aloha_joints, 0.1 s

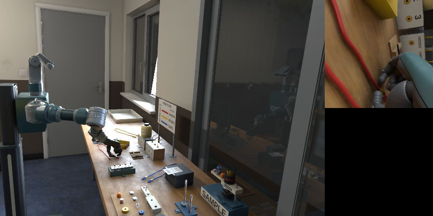R joints 92 33 -124 117 30 -85 76, 511 -131 0, 14 -55 -82, 97 26 0, 5, tips 17 32 106, 18 62 107, 6 43 74, -10 40 66, -21 39 59. Torso joints 632. Base. Camera 192 -1567 653, 39 90 -20, 92 -39 5
[1.611, 0.570, -2.168, 2.050, 0.523, -1.476, 1.328, 0.05, 0.017, 0.032, 0.106, 0.018, 0.062, 0.107, 0.006, 0.043, 0.074, -0.010, 0.040, 0.066, -0.021, 0.039, 0.059, 0.632, 0.000, 0.000, 0.000]

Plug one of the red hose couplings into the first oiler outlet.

[1.608, 0.568, -2.171, 2.049, 0.524, -1.473, 1.326, 0.00, 0.018, 0.037, 0.106, 0.018, 0.058, 0.107, 0.006, 0.043, 0.074, -0.010, 0.040, 0.065, -0.021, 0.039, 0.059, 0.632, 0.000, 0.000, 0.000]
